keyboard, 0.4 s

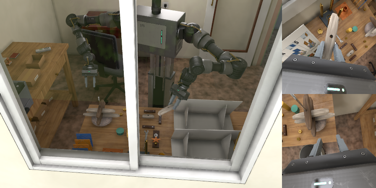R -391 1128 1466, 0 84 -55, -100 0 0, 46. L 177 998 1093, -42 86 -30, -58 0 82, 30. Base. Camera 1323, -1 64 77, 100 1 0

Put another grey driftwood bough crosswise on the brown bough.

L> a12 f2 w6 e1 x30
